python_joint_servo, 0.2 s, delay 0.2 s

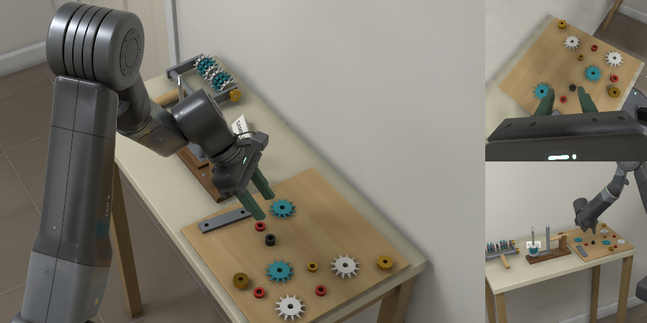R joints -19 42 100 -45 49 -55, 556 -9 95, 16 -52 -84, -96 -30 0, 46. Torso joints 492. Camera -207 -527 1102, 58 43 -70, 59 -80 0
arm.servo_j([-0.324, 0.725, 1.743, -0.792, 0.863, -0.961])
arm.gripper.move(0.046)
torso.move(0.492)

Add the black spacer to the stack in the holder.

arm.servo_j([-0.262, 0.782, 1.818, -0.912, 0.753, -0.851])
